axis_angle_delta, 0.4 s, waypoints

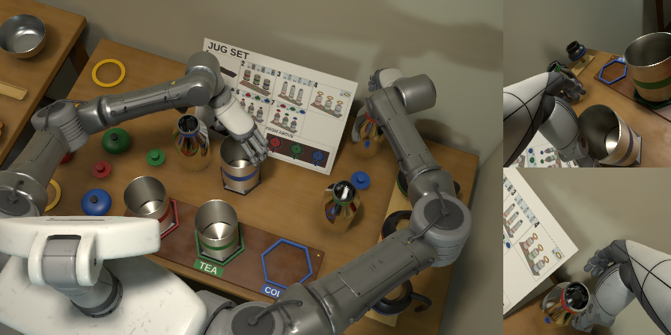R 811 -251 251, -2 1 -100, 87 50 -1, 77, tips 11 4 134, 25 97 136, 7 97 136, -11 98 131. L 570 35 207, -1 0 -100, 26 96 0, 104, tips 8 18 129, 25 -121 131, 7 -120 131, -11 -121 127. Base. Camera -18 -285 1528, 38 18 -91, 42 -91 0

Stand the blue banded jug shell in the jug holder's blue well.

right position: 0.6 -0.1 -1.1; rotation: -0.21 -0.94 0.26 1.0; gripper: 7.5; thumb: 0.0 0.1 0.0; index: 0.0 0.1 0.0; middle: 0.0 0.0 0.0; ring: 0.0 0.0 0.0
left position: 0.0 0.0 0.0; rotation: 0.27 -0.91 0.31 0.3; thumb: 0.0 0.0 0.0; index: 0.0 0.0 0.0; middle: 0.0 0.0 0.0
base: 0.0 0.0 0.0
